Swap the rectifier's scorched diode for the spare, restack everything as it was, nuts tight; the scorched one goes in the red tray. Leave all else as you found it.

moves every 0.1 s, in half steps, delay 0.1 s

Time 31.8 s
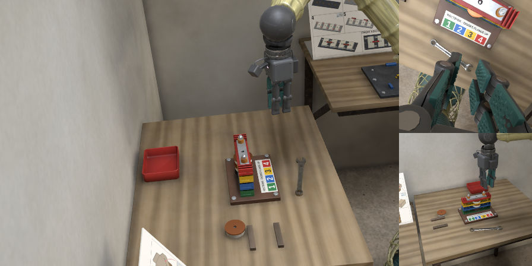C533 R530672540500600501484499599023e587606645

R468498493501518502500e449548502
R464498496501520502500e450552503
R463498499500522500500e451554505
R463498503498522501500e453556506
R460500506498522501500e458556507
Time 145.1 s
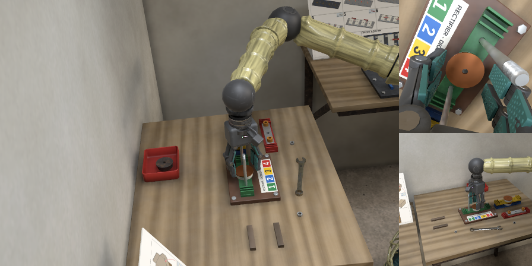C533 R504716536500600500404500471062e550660647

R502434499e508476497
R500434500e505482496
R500434500
R501432502
R501434521500502500500
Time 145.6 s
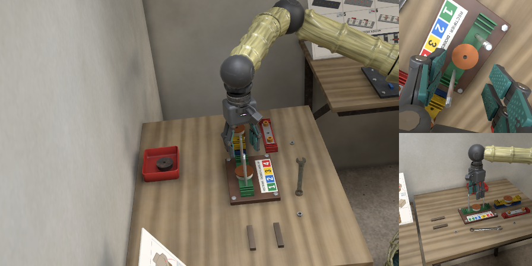C533 R504698536500600500404500471062e552653645

R499440545500506500500e520486531
R497454578500510500500e527500556
R496474599500512500500e535508572
R497506608500512500500e537522582
R498534605500512500500e534534581
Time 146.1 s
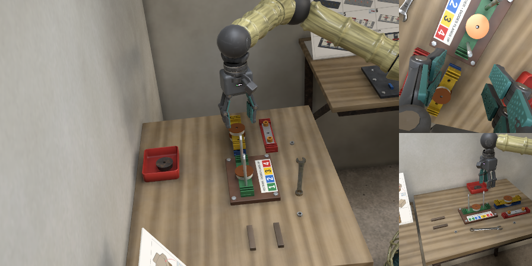C533 R504687554499600500402499479062e559650656

R495552602502512499500e535538579
R496556599502512499500e538538574
R498556599500512500500e540542573
R497554597500512500500e540544568
R497554595502510499500e540542562
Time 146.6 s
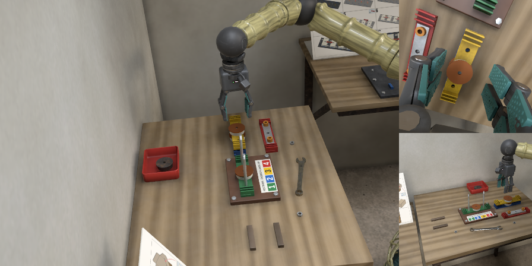C533 R503701582500600499401499490062e569660678

R498550586502510499500e540540556
R501536566500508500500
R501522542500506500500
R499508520
hold
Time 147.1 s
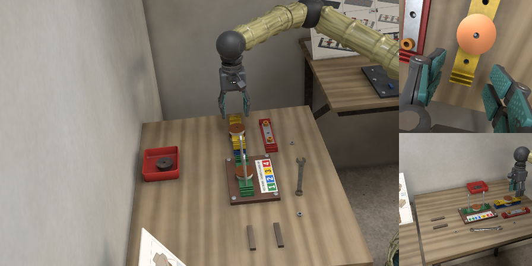C533 R503711601500600499400500497062e579670692

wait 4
R501498497
hold
R501498497
hold
hold
R501512497500500500490
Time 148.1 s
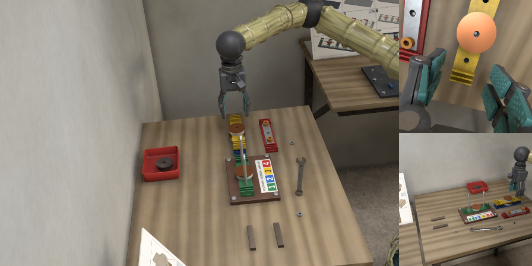C533 R502711601500600500400500497062e579670692

R501526497
R499544498
R500554500
R502552499e497522503
R500542500
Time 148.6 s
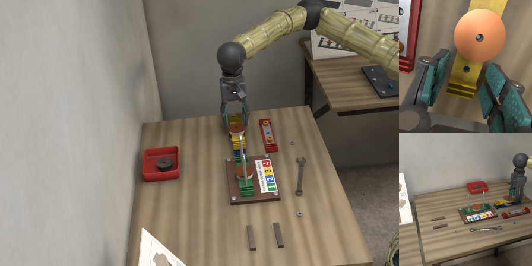C533 R502722600500600500400500497052e579672692

R500530500
R501520497
R501510497
hold
hold
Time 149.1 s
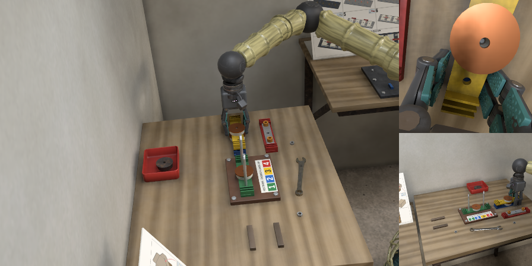C533 R502728600500600500400500497052e579675693

hold
R502500499500500500460
R502500499500500500460
R500500500500500500460
R499498498500500500490
R499498498500500500490
R499498498500500500490
hold
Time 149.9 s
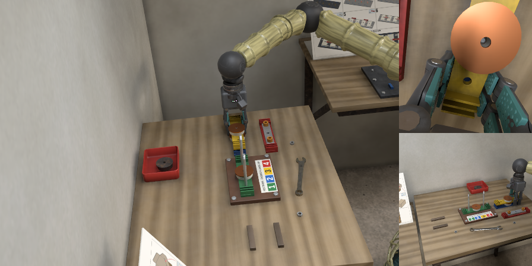C533 R502728600500600500400500497038e579675693

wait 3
R502486499
R501472497
R502450489
R503432480e493478488
R502416471e489474483
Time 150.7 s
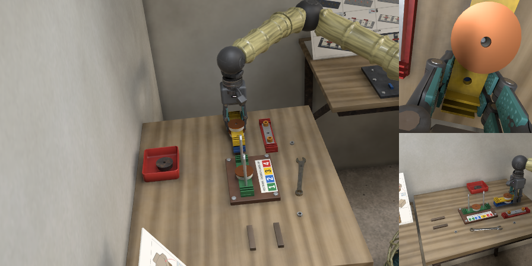C533 R502721599500600501400500497038e578673692

R501412463e484468474
R503414461
R503416461
R502414459
R504422454e484466468
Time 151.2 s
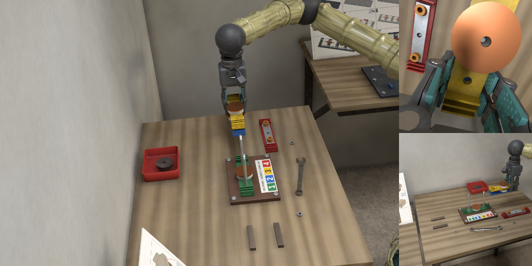C533 R503699590500600501400500497038e574663685

R504440441e477472460
R503462427e472472453
R502480414e468476448
R505492409
R505498411
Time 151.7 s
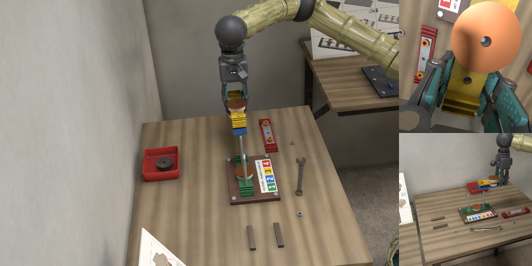C533 R503688571500600501400500497038e567654672

R504498413
R504502420e471494449
R504508430e473500457
R501514455
R501512478
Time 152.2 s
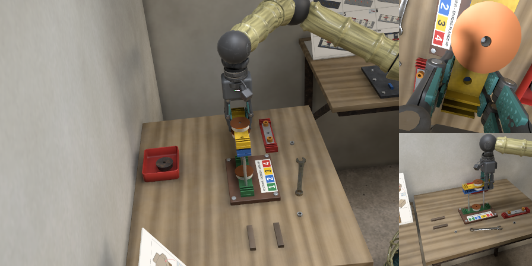C533 R504691550500600501400500497038e559650656

R502506495
hold
R502496499496500500500
hold
hold
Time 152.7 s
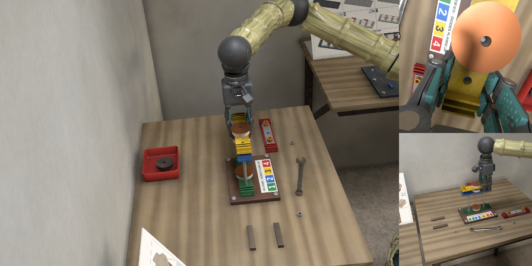C533 R504693548500600500400500497038e558650654

R500498500494498500500
R500502500492498501500
R502506499
R502506499
R501506497
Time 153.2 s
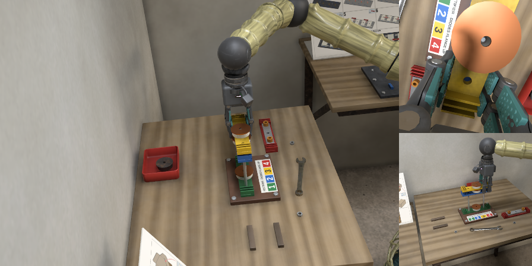C533 R504695549500600497400500496038e558652656

R502504499
R502506499
R502506499
R502504499
R502502499
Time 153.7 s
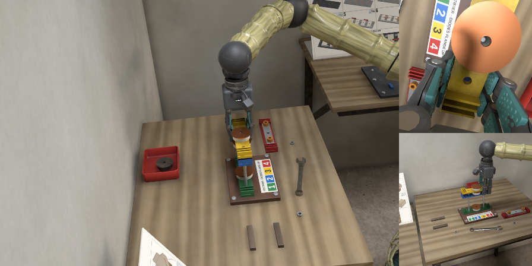C533 R504697548500600497400500496038e558652656

R500502500
R500502500
R502500499
R502500499
R501502497
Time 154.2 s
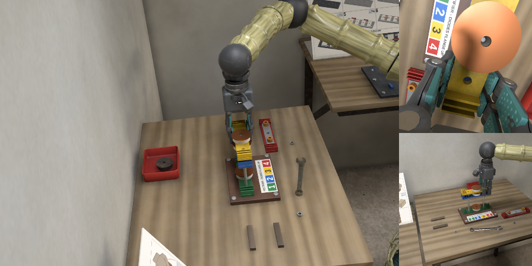C533 R504699549500600497400500496038e558653657

R501502497
R502504499
R502504499e497512503
R502506499
R502506499
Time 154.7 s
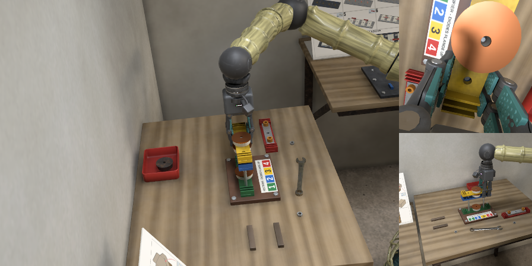C533 R504702549500600497400500496038e557654657

R502504499
R501504497
R499506498
R502506499
R502506499
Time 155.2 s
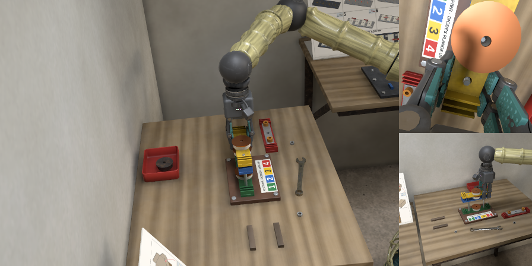C533 R504705549500600497400500496038e557656657

R502504499
R500500500
hold
hold
R501506497
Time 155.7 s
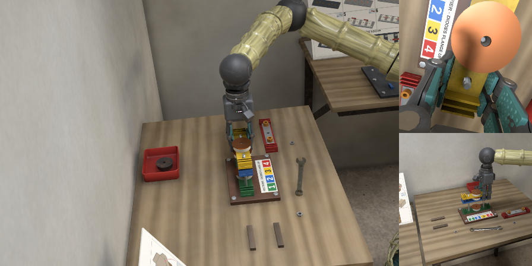C533 R504706549500600497400500496038e557656657

R501518497
R502530499
R502536499e496522506
R502532499e495522504
R500522500e497514503
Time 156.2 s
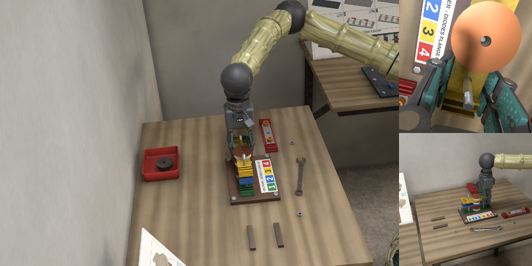C533 R504714549500600498400500497038e556659658

R501512497496500501500
R501510497
hold
hold
hold
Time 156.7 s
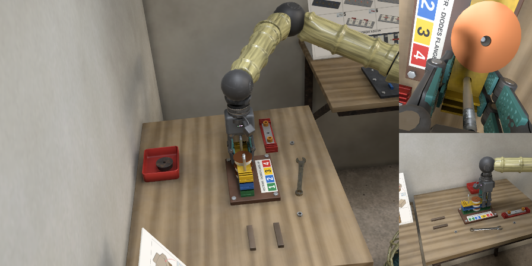C533 R504718549500600497400500496038e556661659

R502500499500500500514
hold
hold
hold
hold
hold
